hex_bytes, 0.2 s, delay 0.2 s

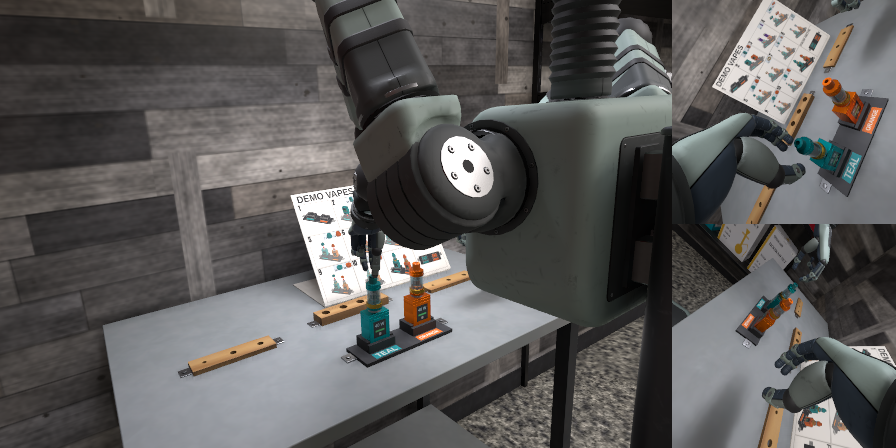R 298 292 947, 0 100 1, -96 0 -29, 28, tips 13 19 104, 20 60 105, 5 60 105, -9 34 55. L 49 271 751, 0 100 -1, 19 -1 -98, 28, tips 12 -19 104, 20 -60 106, 5 -60 106, -8 -34 56. Base. Camera 451, -2 24 97, 100 7 0

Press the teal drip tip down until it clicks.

800800800800800800A6580080080080080080080080080080080080080F7C97FD800800800A54800800800800800800800800800800800800800800800
